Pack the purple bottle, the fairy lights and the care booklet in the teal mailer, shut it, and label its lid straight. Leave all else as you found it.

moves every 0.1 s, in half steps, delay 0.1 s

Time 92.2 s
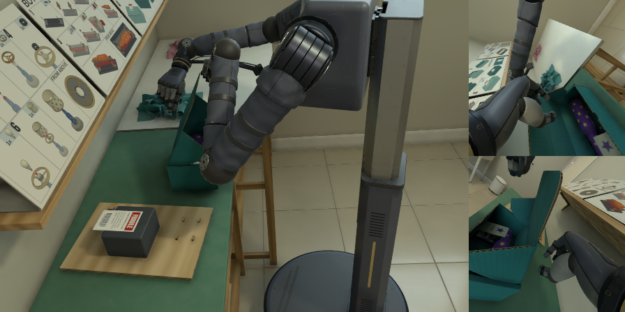C536 R433681575476591467476462411009t515530624i515564626m506544574r490541566l479539559e525638627 L471656560458590509494507400016t515476624i515431626m507457574r490460566l478461560e479661467

R469570455488506482500 L489478544499500486500
R481546469491504489500 L494486531
R493520485496502495500 L499494511500500497500
R500502497500502500500
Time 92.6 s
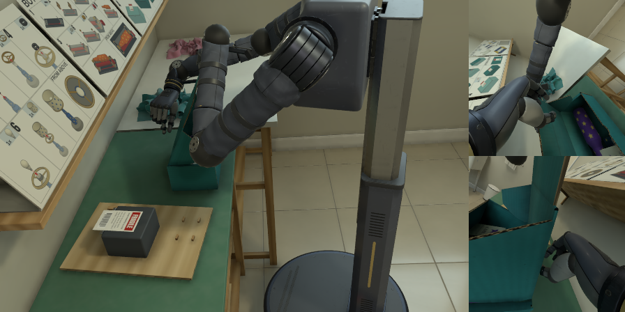C536 R428693567485591460469457415009t515530624i515564626m506544574r490541566l479539559e515643614 L469652568466594508494507400016t515476624i515431626m507457574r490460566l478461560e473655477

hold
R501500502
hold
hold
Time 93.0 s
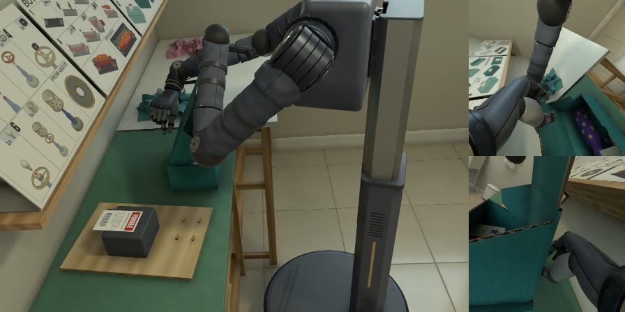C536 R428693567485591460468458415009t515530624i515564626m506544574r490541566l479539559e515643614 L469652568466594509494507400016t515476624i515431626m507457574r490460566l478461560e473655477

R498500501 L500500500
hold
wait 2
R503512497 L480506503500498484500e487486493
R505524493 L465512508497498471500e474478487
